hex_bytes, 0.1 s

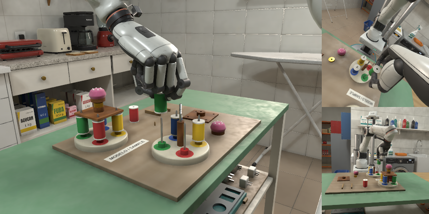R -4 185 639, 5 100 7, 83 0 -55, 13, tips 24 42 154, 25 89 156, 9 64 89, -14 60 80, -31 60 72. Camera 339, -1 30 95, 100 2 0

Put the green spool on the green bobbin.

7F98018288027F6821FFF800800800800800800800800800800800800800800800
